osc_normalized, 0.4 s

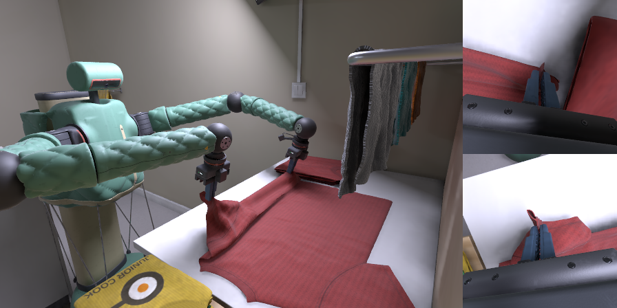R 705 -163 912, -23 7 -97, 28 96 0, 4. L 890 264 870, -30 9 -95, 29 96 1, 6. Base. Camera 1086 -845 1285, -38 88 -29, 92 39 -4

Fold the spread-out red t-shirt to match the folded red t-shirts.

[-0.153, 0.036, -0.025, -0.027, -0.085, -0.001, 1.00, -0.048, 0.010, 0.006, -0.025, -0.063, -0.001, 0.87, 0.000, 0.000, 0.000]
